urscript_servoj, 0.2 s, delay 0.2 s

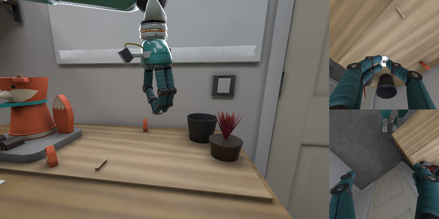R joints 127 58 -74 84 -58 110 152, 418 -135 407, 0 0 -100, 0 100 0, 126, tips 0 -75 146, 12 74 147, -12 74 147. L joints 91 90 -77 113 -79 82 124, 418 344 152, 5 -1 -100, 14 99 0, 8, tips 0 13 146, 12 -13 147, -12 -12 147. Torso joints 480. Base. Head 46 13. Camera 173 67 227, 68 70 -22, 72 -70 0
servoj([2.2117, 1.0044, -1.2846, 1.4736, -1.0166, 1.9270, 2.6472]) # right
rq_move(0) # right
set_thumb([0.000, -0.075, 0.146]) # right
set_index([0.012, 0.074, 0.147]) # right
set_middle([-0.012, 0.074, 0.147]) # right
servoj([1.5843, 1.5790, -1.3519, 1.9671, -1.3811, 1.4274, 2.1606]) # left
rq_move(240) # left
set_thumb([0.000, 0.013, 0.146]) # left
set_index([0.012, -0.013, 0.147]) # left
set_middle([-0.012, -0.012, 0.147]) # left
set_torso([0.480])
set_base([0.000, 0.000, 0.0000])
set_head([0.8005, 0.2262])

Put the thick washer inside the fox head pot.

servoj([1.5366, 1.8672, -1.3171, 1.9683, -1.2869, 1.4759, 1.8762]) # left
rq_move(255) # left
set_thumb([0.000, 0.002, 0.142]) # left
set_index([0.012, -0.004, 0.144]) # left
set_middle([-0.012, -0.004, 0.144]) # left
set_base([0.000, 0.000, -0.0002])
set_head([0.7983, 0.2264])
